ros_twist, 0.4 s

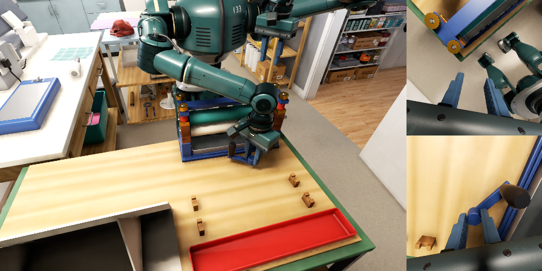R 528 -12 60, 0 -1 -100, -90 -43 0, 23. L 324 106 275, 0 0 -100, -81 -59 0, 36. Base. Camera 934 -265 548, -73 18 -66, 25 97 -1

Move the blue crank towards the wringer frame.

right_twist: {linear: {x: -0.002, y: 0.011, z: 0.001}, angular: {x: -0.01, y: 0.00, z: 0.04}}
right_gripper: {position: 0.014}
left_twist: {linear: {x: 0.000, y: 0.000, z: 0.000}, angular: {x: 0.00, y: 0.00, z: 0.00}}
left_gripper: {position: 0.036}
cmd_vel: {linear: {x: 0.000, y: 0.000}, angular: {z: 0.000}}
